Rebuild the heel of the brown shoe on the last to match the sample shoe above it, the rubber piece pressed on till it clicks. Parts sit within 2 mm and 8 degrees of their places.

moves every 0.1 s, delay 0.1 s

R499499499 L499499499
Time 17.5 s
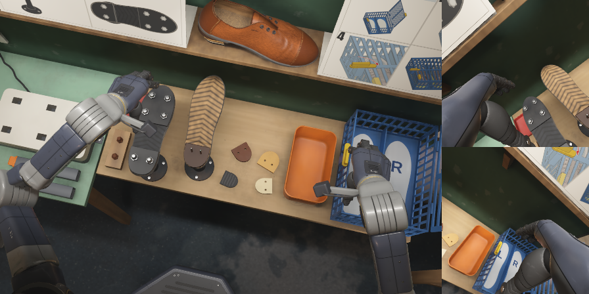C573 R573748311500600500521500598096t515488623i521606624m504606625r487607622l472604602e596745230 L458757353508600503468505405096t515512623i521394624m504394625r487393622l472396602e387754301

L498499498
L495500497 B502499498
L491500495500499500500 B504497495
L487500494500498500500 B506496493
L485499493500498500500 B507495491
L482499490500498500500 B508494490
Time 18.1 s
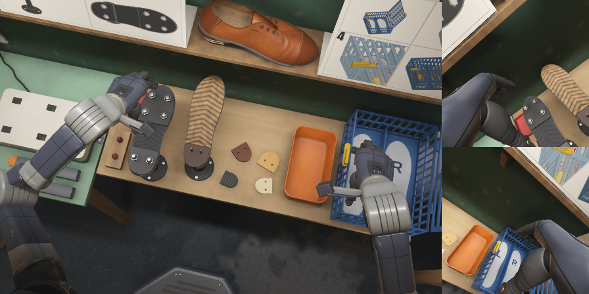C573 R575748311500600500522500597096t515488623i521606624m504606625r487607622l472604602e598745230 L457757353508600503468505405096t515512623i521394624m504394625r487393622l472396602e388755302

L478500488500498500500 B510493488
L476500487500497500500 B511493486
L474499488500497500500 B512492485
L473499488500497500500 B512491485
L472500486500497500500e483504485 B513491485
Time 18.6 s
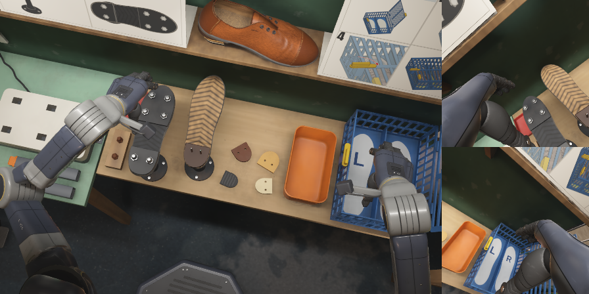C573 R585748310500600500527500596096t515488623i521606624m504606625r487607622l472604602e604745228 L457757353508600503468506405096t515512623i521394624m504394625r487393622l472396602e390758304

L472499485499497500500e482503485 B513491484
L472499486499497500500e484505485 B513491484
L473500487500497500500 B512491485
L474500488500497501500 B511492486
L476499488500497501500 B510493486
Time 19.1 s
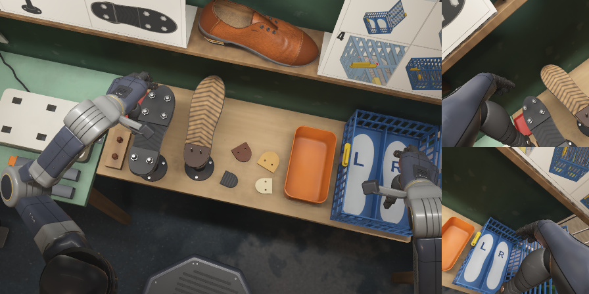C573 R598748308500600500533500595096t515488623i521606624m504606625r487607622l472604602e611745226 L457757353509600503468506405096t515512623i521394624m504394625r487393622l472396602e392762306

L479499489500497500500 B510494487
L482500491 B509494490
L485500493500499500500 B507495492
L488500494500499500500 B505496494
L492499495 B503498496
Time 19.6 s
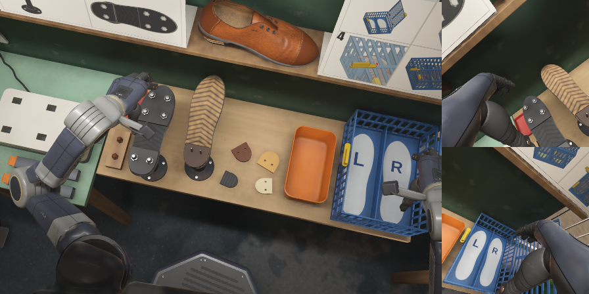C573 R607748307500600500537500593096t515488623i521606624m504606625r487607622l472604602e616745224 L457757353508600503468506405096t515512623i521394624m504394625r487393622l472396602e396765307

L495499497 B502499498
hold
hold
hold
hold
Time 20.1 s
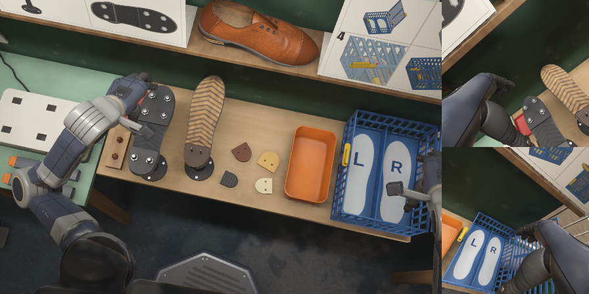C573 R608748306500600500538500593096t515488623i521606624m504606625r487607622l472604602e617745223 L457757352508600503468506406096t515512623i521394624m504394625r487393622l472396602e397766307

hold
hold
Li499500500m500510500r500504501
Li497500500m500534493r500524499l501512505
Li495500500m501555471r501558481l505543504
Li495500500m502549457r502560455l507563481
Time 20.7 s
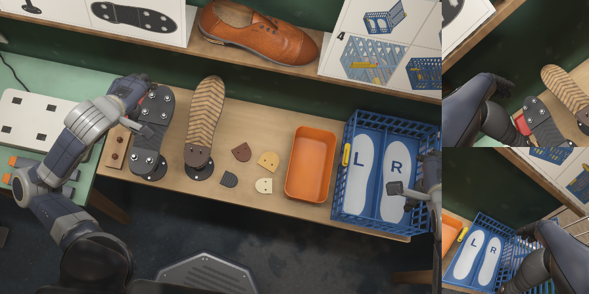C573 R608748307500600500538500593096t515488623i521606624m504606625r487607622l472604602e617745223 L457757353508600503468506406091t515512623i519394624m504417622r487409622l473403606e397766307

Lm502527461r502539451l505551456
Lm501508479l503523458
Lm500502493r501501488l501502477
Lm500501495l500498493
Lr501500498l500499496
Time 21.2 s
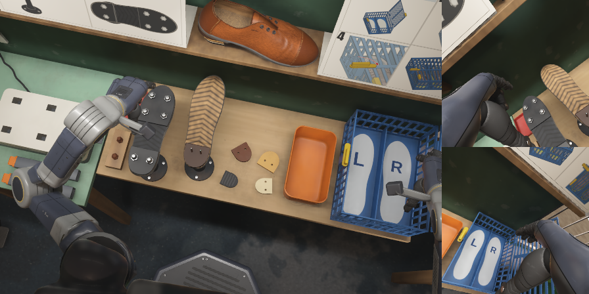C573 R608748307500600500538500593096t515488623i521606624m504606625r487607622l472604602e617745223 L457757353508600503468506406072t515512623i515395624m506456578r490461571l479462564e397765307

Lr500499496l500500496
hold
L501500500t500496501i500509502
L507501506497498500500t500488502i500516502r500500499e499491506
L515504513495495499500t500489501e500481511
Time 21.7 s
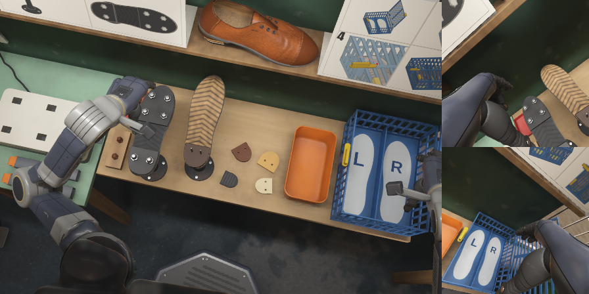C573 R608748306500600500538500593096t515488623i521606624m504606625r487607622l472604602e617745223 L458757353508600503468505405067t515510624i515400625m506457575r490460567l479461559e397765307

L524508516494491498500t500488500i500504500e503477515
L530513514493488497500t500497500i500502500e510482518
L535518509494486496500t500496500e521494520
L538522503496484496500t500494500i500508500m500500499r500500499e526504519
L539524497498483496500t500498500i500501500r500500499e529508517
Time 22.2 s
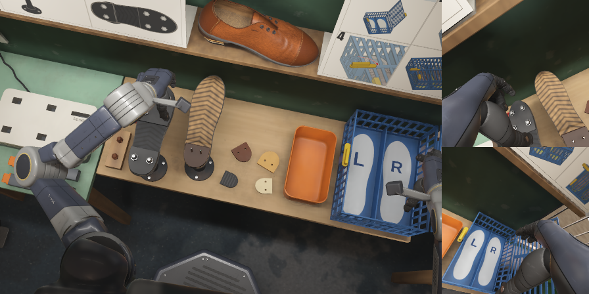C573 R608748307500600500538500593096t515488623i521606624m504606625r487607622l472604602e617745223 L474764360514599493488494401049t515497625i515410626m506457575r490460566l479461559e401757316

L538525494499483495500t500492500i500508500l500499500e529511514
L537525491500483495500t500501500i500497500r500500501e528514511
L536526489501484495500m500500501r500500501e531514509
L535526487502484495500e531515507
L533527485502483495500e532516505
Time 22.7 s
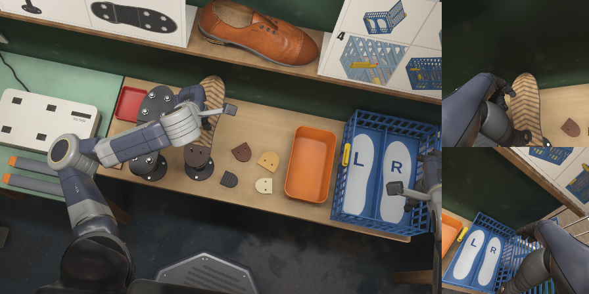C573 R608748306500600500538500593096t515488623i521606624m504606625r487607622l472604602e617745223 L495778357524597498519493402045t515494625i515412626m506457574r490460566l478461559e417763323

L531527483503483494500e532517502
L529528483504484494500e532518499
L528530483504484495500e533519496
L527531482504484495500e534518494
L526533483505484495500e533518491
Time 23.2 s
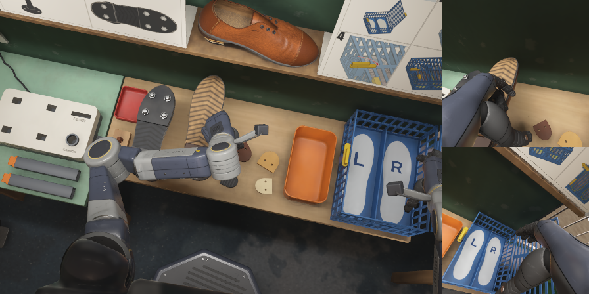C573 R608748306500600500538500593096t515488623i521606624m504606625r487607622l472604602e617745223 L512794349532594513548496412046t515495625i515411626m506457575r490460566l478461559e435772323

L525535484505483495500e533518489
L525536485505484496500e534519485
L524537485506484496500e535521481
L524538485506484496500e535517480
L523538486506484496500e535512481
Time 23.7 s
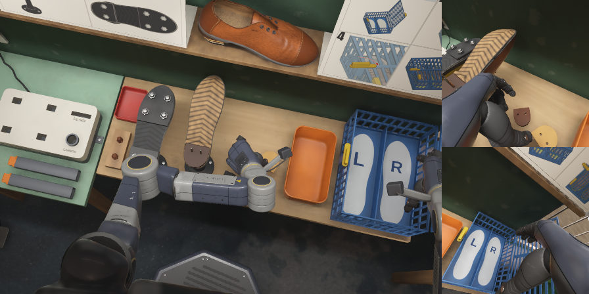C573 R608749306500600500538500593096t515488623i521606624m504606625r487607622l472604602e617745223 L527814341532589532572499431046t515495625i515411626m506457575r490460566l478461559e453783316

L521536490505487497500
L517534493504490498500
L512528498503493499500
L506522502
L502512502
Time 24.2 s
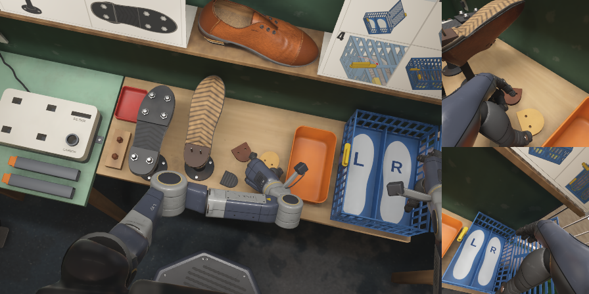C573 R608748306500600500538500593096t515488623i521606624m504606625r487607622l472604602e617745223 L537832338527585545584502446046t515495625i515411626m506457575r490460566l478461559e469788307

L500503500500500499500
hold
hold
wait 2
L498499499
L497498499
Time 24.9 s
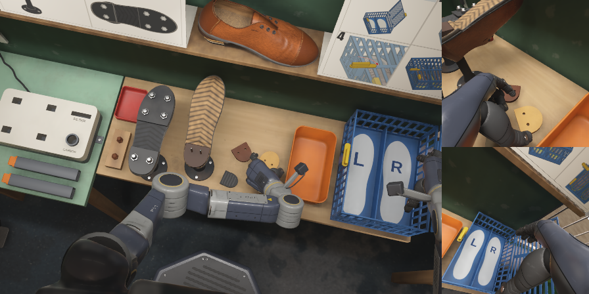C573 R608748306500600500538500593096t515488623i521606624m504606625r487607622l472604602e617745223 L537834339527585545584501447046t515495625i515411626m506457575r490460566l478461559e470788306

hold
hold
hold
L501508502
L502517504
L502522505e505499498
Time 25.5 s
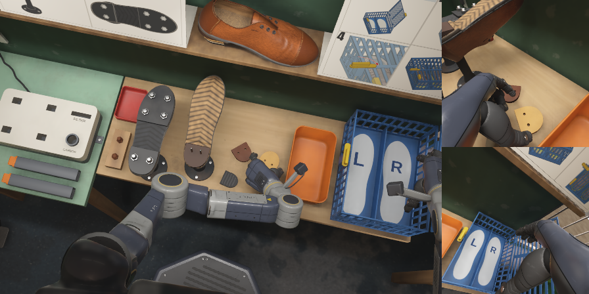C573 R608748306500600500538500593096t515488623i521606624m504606625r487607622l472604602e617745223 L537835339527585545584501447046t515495625i515411626m506457575r490460566l478461559e470788306

L502522506
L502519505
L501516503
L500510501
L499505501
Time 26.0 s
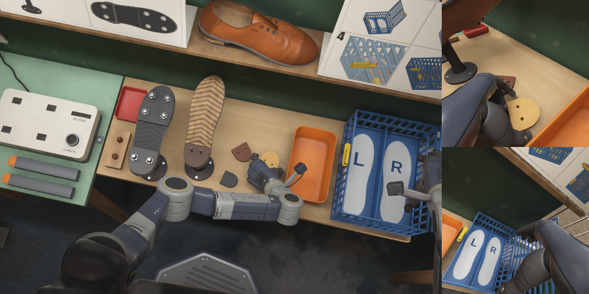C573 R608748306500600500538500593096t515488623i521606624m504606625r487607622l472604602e617745223 L539846342527585546585501447046t515495625i515411626m506457575r490460566l478461559e473788304

L499503500
Lt498501500
hold
hold
L499502500t498497500i500502500
